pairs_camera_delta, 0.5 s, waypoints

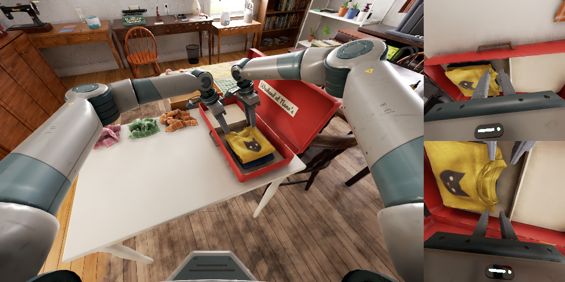R 193 -91 780, 29 70 66, -34 -57 75, 29. L 65 -54 747, 40 64 66, -32 -57 75, 29. Base. Head 0 48. Camera 588, 0 -67 -75

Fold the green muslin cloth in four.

R: position x=-1 y=-16 z=-40 rotation rx=+4.5 ry=-2.6 rz=+1.6 grip=+5 | L: position x=+0 y=-16 z=-40 rotation rx=+4.4 ry=-2.8 rz=+1.1 grip=+5 | base forward=+0 left=+0 turn_left=+0.0
